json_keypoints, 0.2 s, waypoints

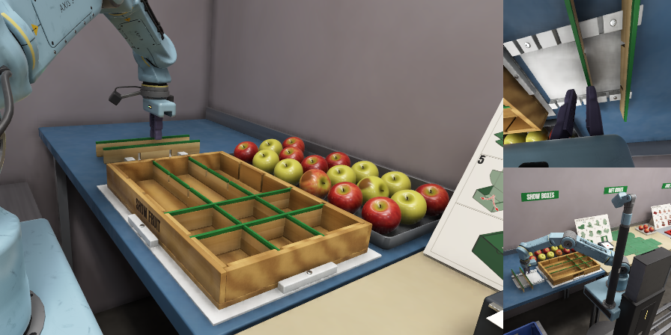R 479 528 74, -1 -1 -100, 1 100 -1, 16. Base. Camera 106 -357 299, 58 75 -30, 80 -59 8
{"arm": {"points": [479.4, 528.8, 194.2, 478.4, 510.0, 74.3, 478.7, 546.0, 74.1]}, "base": [0.0, 0.0, 0.000]}

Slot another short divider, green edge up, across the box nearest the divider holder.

{"arm": {"points": [479.2, 538.0, 190.2, 478.3, 520.0, 70.2, 478.6, 556.0, 70.2]}, "base": [-0.1, 0.2, 0.000]}
